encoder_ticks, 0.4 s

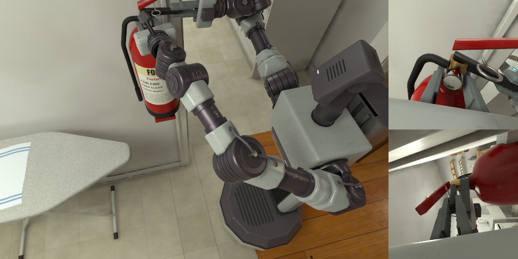R joints 156 81 -82 133 -71 -16 47, 450 -365 1412, 99 9 14, 14 0 -99, 11. L joints 119 -11 -77 57 -23 13 -69, 525 -383 1382, 18 -98 -11, -98 -19 4, 37. Torso joints 654. Camera 527 305 1863, -11 -49 -86, -97 23 0
3824,2966,1112,3558,1240,1863,2588,11,3405,1917,1170,2696,1786,2195,1266,37,654

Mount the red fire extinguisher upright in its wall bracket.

3811,2994,1119,3555,1275,1842,2545,0,3411,1903,1166,2674,1803,2197,1248,0,655
